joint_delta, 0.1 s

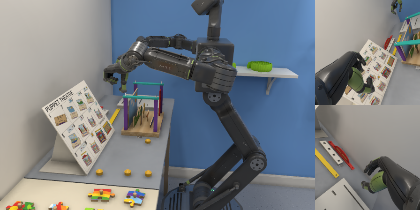R joints 91 63 -88 105 74 -51 27, 545 -247 1025, 11 7 -99, 92 36 13, 26, tips 15 26 124, 24 67 125, 6 67 125, -10 41 66, -21 39 60. L joints 79 95 -67 103 123 -58 -38, 423 406 1101, 20 -17 -97, -73 63 -26, 26, tips 16 -18 107, 16 -76 108, 6 -43 74, -10 -40 66, -21 -39 59. Torso joints 431. Base. Camera 148 1484 1413, 9 -94 -32, -99 -11 2

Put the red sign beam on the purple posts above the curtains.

R480397493459408465628499t500500500i500500500m501500500r500500500l500500500 L501500501500501498501501t500500500i500500500m500499499r500500499l500500500 B500500500
